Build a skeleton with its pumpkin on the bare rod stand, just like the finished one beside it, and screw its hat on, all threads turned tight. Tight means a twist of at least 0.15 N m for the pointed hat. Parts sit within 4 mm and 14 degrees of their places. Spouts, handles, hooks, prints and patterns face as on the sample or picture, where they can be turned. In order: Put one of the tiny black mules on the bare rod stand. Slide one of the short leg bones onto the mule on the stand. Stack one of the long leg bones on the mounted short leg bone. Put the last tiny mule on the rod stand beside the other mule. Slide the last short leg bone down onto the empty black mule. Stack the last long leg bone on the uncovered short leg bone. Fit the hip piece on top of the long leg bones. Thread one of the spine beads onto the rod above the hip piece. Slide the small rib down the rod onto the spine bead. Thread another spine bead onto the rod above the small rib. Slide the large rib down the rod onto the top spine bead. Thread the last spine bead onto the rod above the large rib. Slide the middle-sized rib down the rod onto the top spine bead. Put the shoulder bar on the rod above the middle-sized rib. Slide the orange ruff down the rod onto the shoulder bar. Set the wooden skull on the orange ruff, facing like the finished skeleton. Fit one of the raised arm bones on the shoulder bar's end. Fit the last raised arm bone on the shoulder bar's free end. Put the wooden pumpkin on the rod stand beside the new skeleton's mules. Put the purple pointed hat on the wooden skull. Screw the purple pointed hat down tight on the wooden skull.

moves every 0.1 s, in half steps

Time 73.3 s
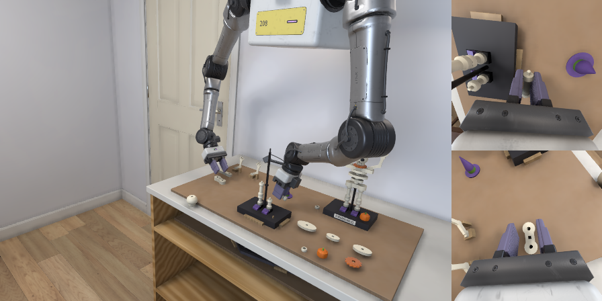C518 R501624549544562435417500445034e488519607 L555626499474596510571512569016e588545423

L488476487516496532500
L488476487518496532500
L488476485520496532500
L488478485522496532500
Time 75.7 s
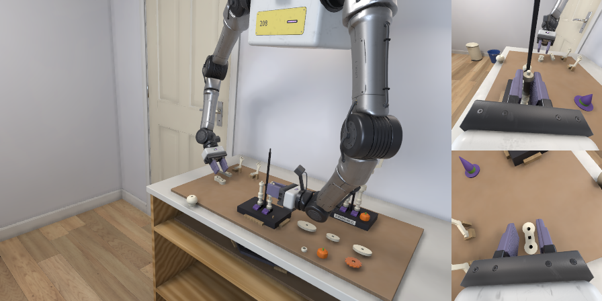C518 R501624549544562435417500445034e488519607 L542609482424500565565508575016e582540408

hold
hold
hold
L498502500
L498504498
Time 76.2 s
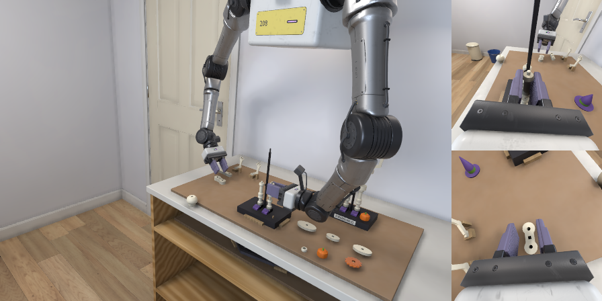C518 R501624549544562435417500445034e488519607 L542609482424500565565509576016e581540408

L498506500
L500510500
L500510500
L500510500
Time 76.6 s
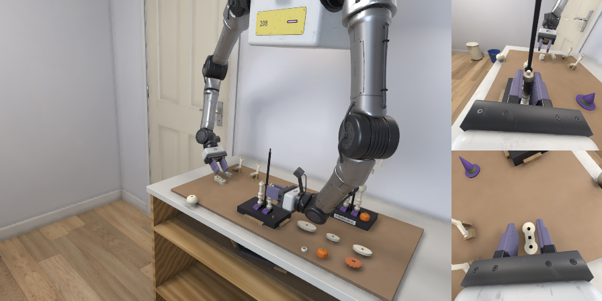C518 R501624549544562435417500445034e488519607 L542611482424500565565508576016e581541410

L500508500
hold
hold
L500500500500500500512
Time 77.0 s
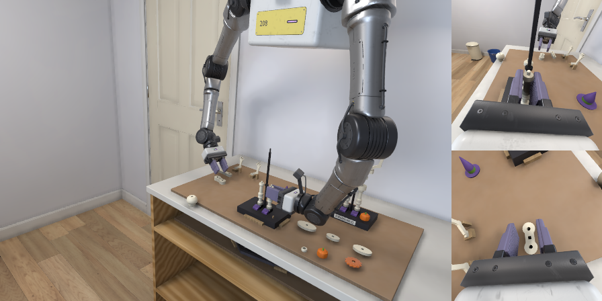C518 R501624549544562435417500445034e488519607 L542612482424500565565509576016e581541411

hold
hold
hold
hold
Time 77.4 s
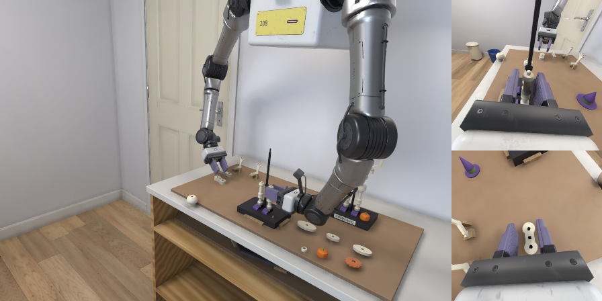C518 R501624549544562435417500445034e488519607 L542612482424500565565509576028e581542411

hold
R500502500 L502500498
R500510500 L509492491
R502520498 L520482482
R502528498498502500500 L529480469495500494500
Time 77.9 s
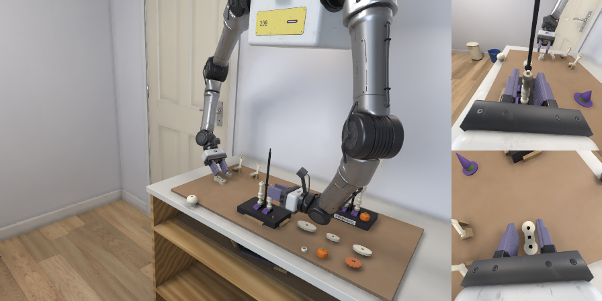C518 R501627549543562434417500445034e489521606 L545610479424501565565509575028e582540408

R502530498 L531484458490500487504
R502526500 L528500446486500481500
R500518498500500500466 L525518439483500476500
R498510500 L519530437481498472500
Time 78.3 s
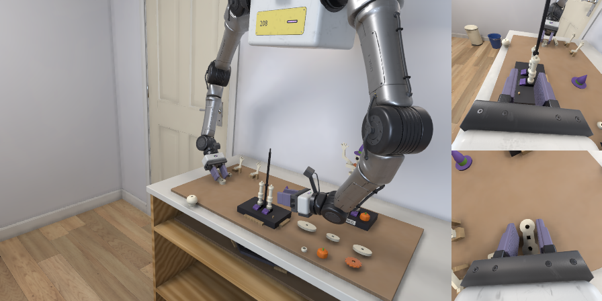C518 R501632549543561434416500445034e492525602 L551611467426520564566506575032e588533396

L517532440479498470500
L518532444479498470500
L518530444479498470500e508472465
L520530441479498470500e508472467
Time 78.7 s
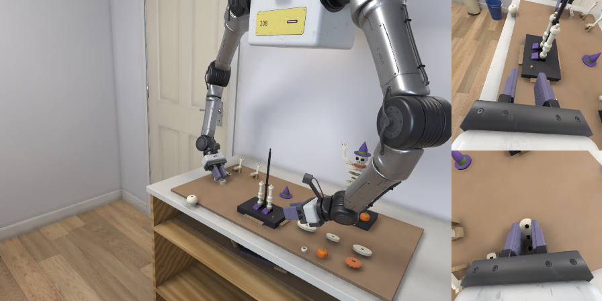C518 R501632549543561434416500445019e492526601 L554617456431543558566504575032e591527388

L519530439479500470500
L523530437481500472500
L525528435481498474500
L522522441486498479500
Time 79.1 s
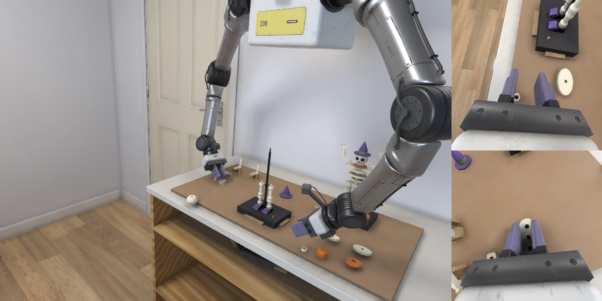C518 R501632549543561434416500445019e492526601 L560624441443567549566501575032e594521382

L517516456490498485500
L507510475
L503504492498500498500
L500500500
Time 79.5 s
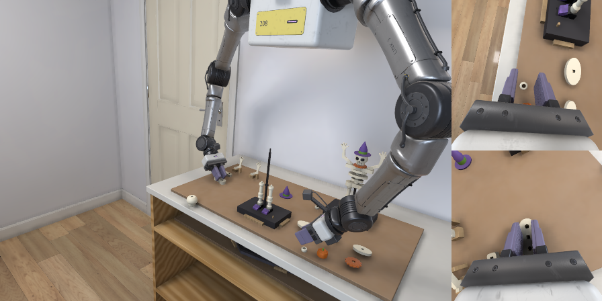C518 R501632549543561434416500445019e492526601 L561626436446571546565500576032e595520381

hold
hold
R500486500
R502468498500498498500
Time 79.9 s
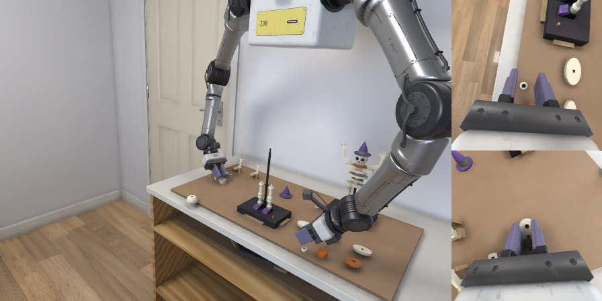C518 R501630549543561434416500445019e491525602 L562626436446571546565500576032e595520381

R509444487498498496500 L500500502
R517426470493496495500
R527416457489494493500
R532414448487494491500e472464521
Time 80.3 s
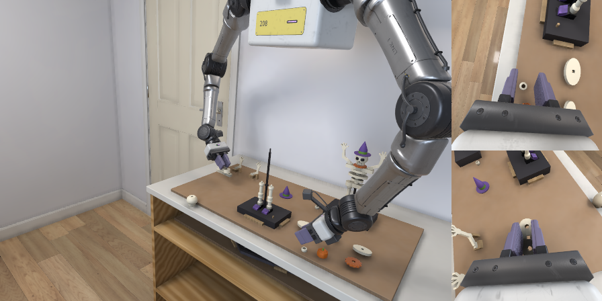C518 R505614542548556432418500442019e487516609 L562626437446571546565500576032e595520381

R534416442487492491500e469472512
R533418440487492491500e472478505
R535422440489492491500e472484499
R537424437491490493500
